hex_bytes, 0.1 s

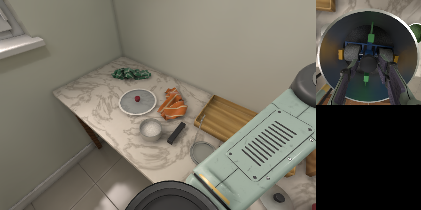R 533 356 -83, 0 100 1, 85 0 -53, 49. Base. Camera 1350, 0 73 69, 100 0 0

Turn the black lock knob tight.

80080080080780055A977800800800
